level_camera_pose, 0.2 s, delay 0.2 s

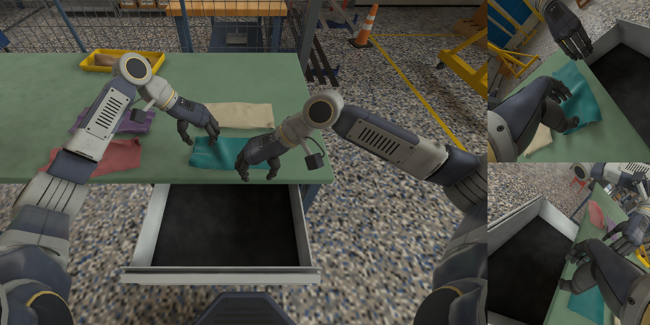R 37 471 319, -1 100 -1, -100 -1 -1, 44, tips 15 17 124, 21 76 125, 4 77 126, -13 76 122, -28 79 109. L -125 457 429, 2 100 0, -100 2 -1, 44, tips 15 -18 124, 21 -76 125, 4 -77 126, -13 -77 122, -28 -79 109. Base. Head 0 52. Camera 1374, 0 79 61, 100 0 0
R509618330499600499400499499044t500500500i500500500m500500500r500500500l500500500 L469614357502600500400502499044t500500500i500500500m500500500r500500500l500500500 B500500500 E500500

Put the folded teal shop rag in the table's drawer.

R508618331499600499400499500044 L471615358502600500400502499044t500501500
